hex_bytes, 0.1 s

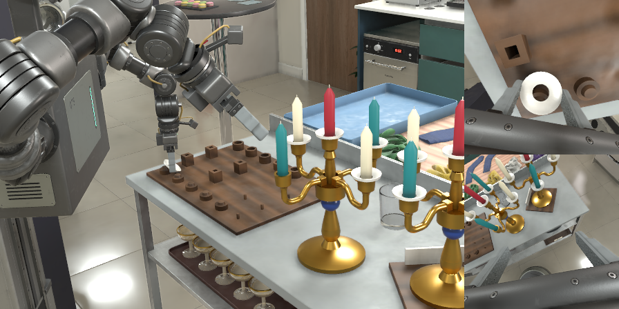R -3 363 1024, 56 78 28, 35 8 -93, 110. L -263 850 1978, -2 100 -3, 12 -3 -99, 64. Camera 889, -3 39 92, 100 7 0

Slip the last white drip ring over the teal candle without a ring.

8008008008008008000007FD80376A800800800708
